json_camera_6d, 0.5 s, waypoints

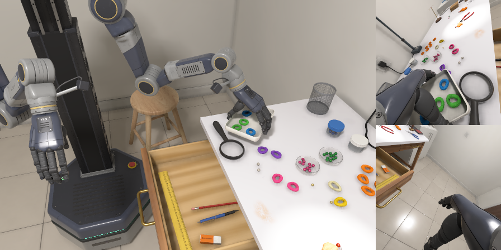R -327 95 750, 0 75 66, 26 64 -73, 96, tips 15 -12 123, 21 106 124, 4 106 125, -13 107 122, -28 104 102. L 204 -2 969, 1 75 66, -85 -34 40, 96, tips 15 20 119, 21 -113 121, 4 -111 123, -12 -111 119, -28 -103 103. Camera 806, 0 -75 -66
{"right": {"position": [-0.327, 0.095, 0.750], "rotation": [0.965, -0.171, 0.197, 0.260, 0.638, -0.725], "gripper": 0.096, "thumb": [0.015, -0.012, 0.123], "index": [0.021, 0.106, 0.124], "middle": [0.004, 0.106, 0.125], "ring": [-0.013, 0.107, 0.122], "little": [-0.028, 0.104, 0.102]}, "left": {"position": [0.204, -0.002, 0.969], "rotation": [-0.528, 0.563, -0.635, -0.849, -0.343, 0.402], "gripper": 0.096, "thumb": [0.015, 0.020, 0.119], "index": [0.021, -0.113, 0.121], "middle": [0.004, -0.111, 0.123], "ring": [-0.012, -0.111, 0.119], "little": [-0.028, -0.103, 0.103]}}

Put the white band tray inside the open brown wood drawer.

{"right": {"position": [-0.327, 0.095, 0.750], "rotation": [0.965, -0.172, 0.196, 0.261, 0.637, -0.726], "gripper": 0.096, "thumb": [0.015, -0.012, 0.123], "index": [0.021, 0.106, 0.124], "middle": [0.004, 0.106, 0.125], "ring": [-0.013, 0.107, 0.122], "little": [-0.028, 0.104, 0.102]}, "left": {"position": [0.109, 0.042, 0.919], "rotation": [-0.170, 0.652, -0.739, -0.985, -0.110, 0.130], "gripper": 0.096, "thumb": [0.011, 0.012, 0.121], "index": [0.021, -0.102, 0.125], "middle": [0.005, -0.107, 0.124], "ring": [-0.012, -0.108, 0.120], "little": [-0.028, -0.103, 0.103]}}
